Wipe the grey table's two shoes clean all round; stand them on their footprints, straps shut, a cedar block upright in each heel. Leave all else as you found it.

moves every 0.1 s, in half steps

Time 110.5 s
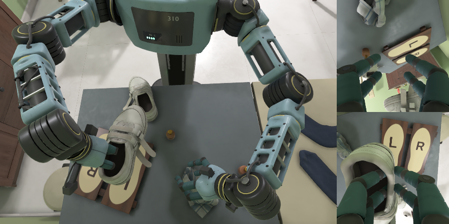C567 R451627269500600500402500519002t518490630i519508630m481508630r481494630e417590335 L508649258440576525437474427042t518529631i519471631m481471631r481529631e577621310

L488512524570464566500
L489512523572468562500
L488512521571474557500
L490512520562482549500
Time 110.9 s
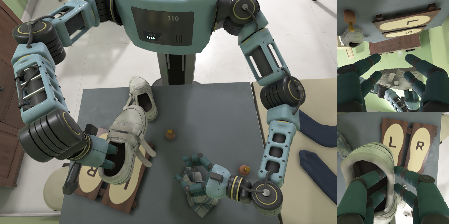C567 R452627269500600500402500519002t518490630i519508630m481508630r481494630e417590335 L505650262414536535459489409042t518529631i519471631m481471631r481529631e580633314

L490510517550488538500
L494506512530494525500
hold
hold
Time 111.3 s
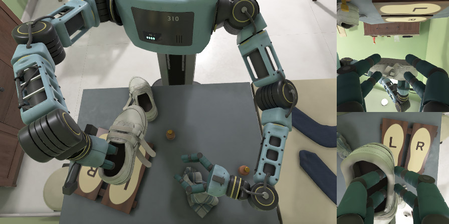C567 R451627269500600500402500519002t518490630i519508630m481508630r481494630e417590335 L504651263408517536463500407042t518529631i519471631m481471631r481529631e579639317

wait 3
L498500504
L496500505
hold
L498498504
